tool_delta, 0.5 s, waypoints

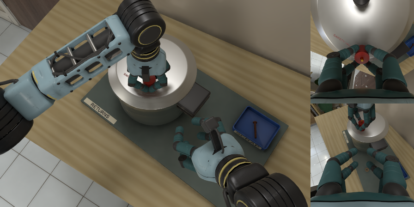R 48 533 164, -37 67 65, 87 0 49, 20, tips 19 -18 131, 19 18 131, -19 18 131, -19 -18 131. L -42 599 319, 0 100 0, 100 0 -1, 11, tips 19 13 130, 19 -14 130, -19 -8 129, -19 5 130. Base. Camera 807, -4 92 40, 100 5 0

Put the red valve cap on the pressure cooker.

R500500500500500500499t500500500i500500500m500501500r500500500 L501498500500500633489t500492497i500516494m500512494r500485492 B500500500
